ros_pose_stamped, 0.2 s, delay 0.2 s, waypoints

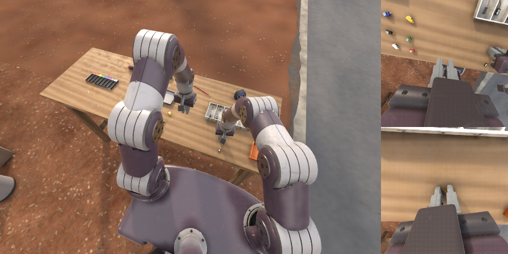R 454 1 12, 0 0 -100, 25 -97 0, 14. L 446 220 183, -1 0 -100, 1 -100 0, 12. Camera 5 25 839, 47 18 -86, 36 -93 0
right_pose: {position: {x: 0.4538, y: 0.0009, z: 0.0120}, orientation: {x: 0.992, y: 0.125, z: 0.002, w: 0.000}}
right_gripper: {position: 0.0145}
left_pose: {position: {x: 0.4457, y: 0.2201, z: 0.1827}, orientation: {x: -1.000, y: -0.003, z: 0.003, w: 0.001}}
left_gripper: {position: 0.0116}

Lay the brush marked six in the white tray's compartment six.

right_pose: {position: {x: 0.4540, y: 0.0008, z: 0.0122}, orientation: {x: 0.992, y: 0.125, z: 0.002, w: 0.000}}
right_gripper: {position: 0.0085}
left_pose: {position: {x: 0.4462, y: 0.2202, z: 0.1825}, orientation: {x: -1.000, y: -0.004, z: -0.001, w: -0.001}}
